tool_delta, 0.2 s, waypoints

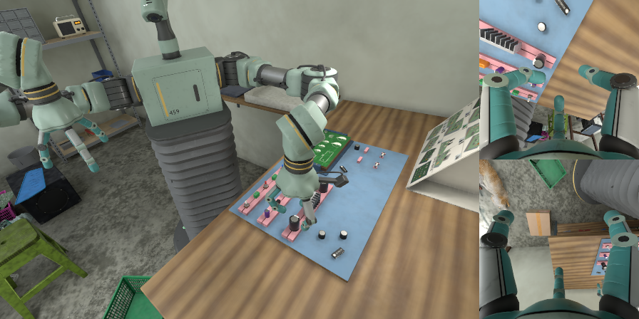R -439 306 497, 0 100 0, 96 0 28, 142, tips 0 -82 147, 71 41 147, -71 41 147. L 85 473 398, -1 100 0, 29 1 -96, 53, tips 0 42 144, 27 -15 134, -27 -15 134. Base. Camera 624, -7 59 80, 99 12 0

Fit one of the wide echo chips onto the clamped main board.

R500500500500500500500 L532522523499501449483t500488489i494504499m506504499 B500499499
